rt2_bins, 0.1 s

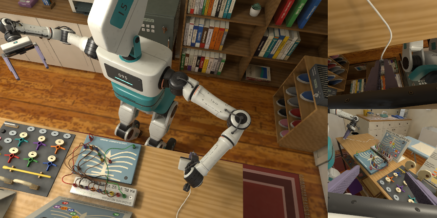R 309 -431 353, 42 79 -44, 88 -47 0, 128. L 224 432 103, -62 -17 -77, 26 -97 0, 11. Base. Camera 639 459 1145, -48 -24 -84, -47 88 2

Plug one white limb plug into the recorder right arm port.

0 128 128 128 128 128 128 0 131 129 137 132 116 122 255 128 128 128
